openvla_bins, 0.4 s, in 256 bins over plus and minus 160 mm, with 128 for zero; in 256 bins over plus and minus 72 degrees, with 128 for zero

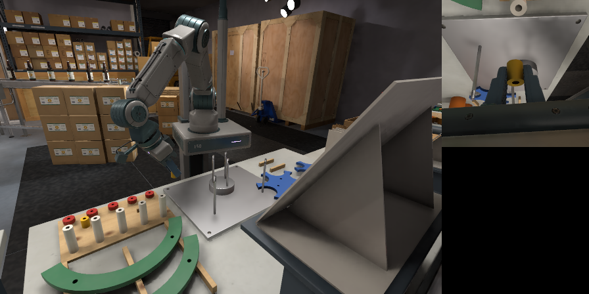R -144 74 683, 36 70 62, -65 -29 70, 20. Base. Camera 470, 2 -93 -36

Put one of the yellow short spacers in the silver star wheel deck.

198 110 113 128 128 128 0 128 128 128
